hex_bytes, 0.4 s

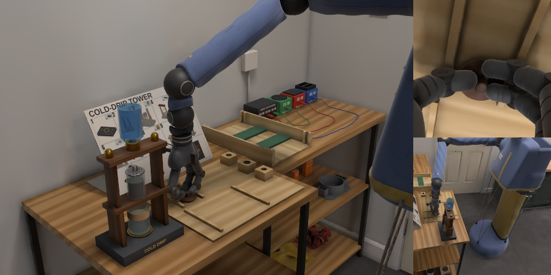R -82 759 1333, 1 100 1, 56 -1 83, 7, tips 0 -17 158, 15 9 160, -15 15 160. Camera 1560, -1 39 92, 100 2 0

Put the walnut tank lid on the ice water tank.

8067F86D7800800800FC78008297ED8007D97F18007E77F3
